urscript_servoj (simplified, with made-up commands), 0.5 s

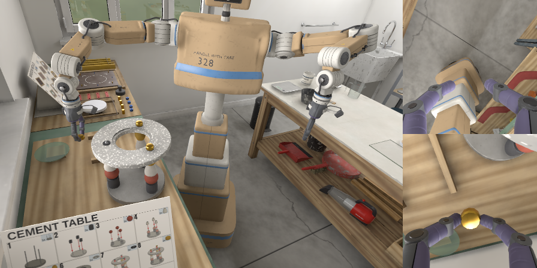R joints 98 60 -119 67 -70 12 89, 388 -546 996, 0 0 -100, 98 18 0, 23, tips 0 -19 145, 0 20 146. L joints 128 56 -128 118 -75 14 -58, 332 378 1102, 0 0 -100, 90 -43 0, 42, tips 0 29 146, 0 -29 146. Torso joints 639. Base. Camera 1157 -24 1634, -81 -2 -59, -9 99 8
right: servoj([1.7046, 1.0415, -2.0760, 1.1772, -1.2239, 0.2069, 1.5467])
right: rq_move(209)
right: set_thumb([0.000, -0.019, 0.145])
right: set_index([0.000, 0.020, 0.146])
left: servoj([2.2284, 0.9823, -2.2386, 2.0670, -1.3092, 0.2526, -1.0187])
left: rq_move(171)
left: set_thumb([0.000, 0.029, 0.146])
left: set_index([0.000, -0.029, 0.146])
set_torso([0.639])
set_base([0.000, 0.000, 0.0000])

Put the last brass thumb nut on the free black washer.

right: servoj([1.9352, 0.8264, -2.1604, 1.1885, -1.3583, 0.3390, 1.3948])
right: rq_move(238)
right: set_thumb([0.000, 0.001, 0.137])
right: set_index([0.000, -0.009, 0.132])
left: servoj([2.2292, 0.9838, -2.2385, 2.0683, -1.3095, 0.2526, -1.0187])
left: rq_move(170)
left: set_thumb([0.000, 0.030, 0.146])
set_base([0.000, 0.000, 0.0005])
